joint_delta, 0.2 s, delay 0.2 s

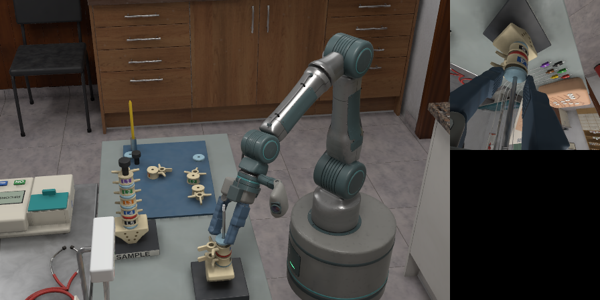R joints -37 -2 120 12 29 -7, 430 328 1019, 38 41 -83, -60 79 11, 40. Torso joints 34. Base. Camera 614 1538 2044, -12 -84 -53, -99 14 0

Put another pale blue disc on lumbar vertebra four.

R499504504500494500513 B500500500
